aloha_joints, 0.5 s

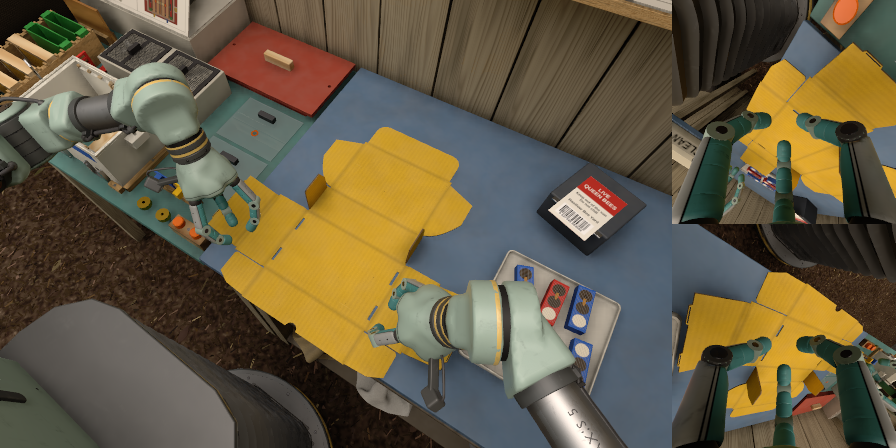R joints 85 58 -93 117 -102 75 122, 428 -191 902, -1 42 -91, -3 91 42, 34, tips 0 -25 147, 22 12 147, -22 12 147. L joints 60 41 -58 113 -124 112 97, 413 118 903, -16 -39 -91, 35 83 -42, 34, tips 0 25 147, 22 -13 147, -22 -12 147. Torso joints 346. Base. Camera 265 -237 1524, 35 31 -88, 58 -81 -5
[1.053, 0.713, -1.013, 1.978, -2.171, 1.947, 1.701, 0.24, 0.000, 0.025, 0.147, 0.022, -0.013, 0.147, -0.022, -0.012, 0.147, 1.482, 1.017, -1.632, 2.039, -1.787, 1.303, 2.127, 0.24, 0.000, -0.025, 0.147, 0.022, 0.012, 0.147, -0.022, 0.012, 0.147, 0.346, 0.000, 0.000, 0.000]

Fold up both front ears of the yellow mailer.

[0.927, 0.790, -1.064, 2.046, -2.184, 1.858, 1.584, 0.24, 0.000, 0.024, 0.147, 0.022, -0.012, 0.147, -0.022, -0.012, 0.147, 1.347, 1.099, -1.670, 2.099, -1.868, 1.184, 2.136, 0.24, 0.000, -0.025, 0.147, 0.022, 0.012, 0.146, -0.022, 0.013, 0.146, 0.346, 0.000, 0.000, 0.000]
